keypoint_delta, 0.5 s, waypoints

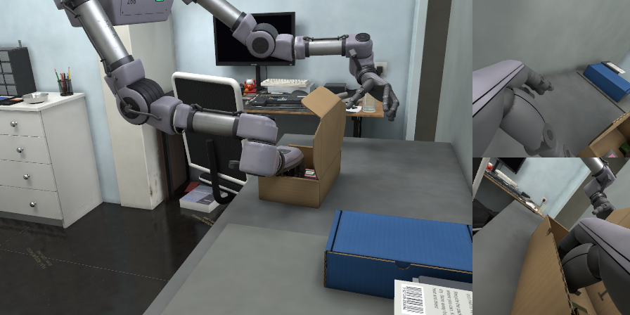R 112 437 1015, 24 87 42, 43 -49 76, 0, tips 15 43 124, 21 55 127, 5 50 125, -11 51 122, -29 52 109. L 362 294 1158, -53 58 -63, -76 0 64, 96, tips 15 12 123, 25 -101 126, 5 -106 125, -16 -106 122, -39 -100 104. Base. Camera 1297, -2 34 94, 100 5 0

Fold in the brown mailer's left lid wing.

R497512505499502495499503496t500502499i500492497m500499499r500500500l500500500 L500505497512500489487500510t500485502i499507499m500510500r501510500l501506502
